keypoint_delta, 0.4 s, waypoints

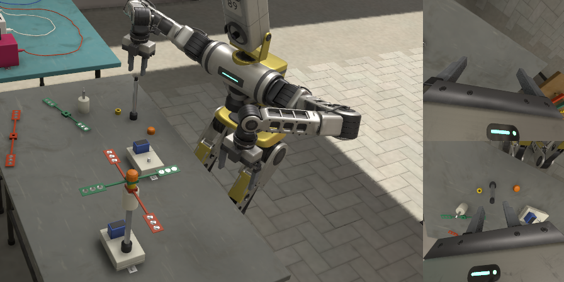R -131 957 1677, 0 100 0, 90 0 -43, 41. L 226 995 1193, 0 100 0, 73 0 -68, 110. Base. Camera 1177, 9 59 80, 99 -15 0

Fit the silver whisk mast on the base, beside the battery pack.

R498505505501501500501500501 L500500500 B500500500
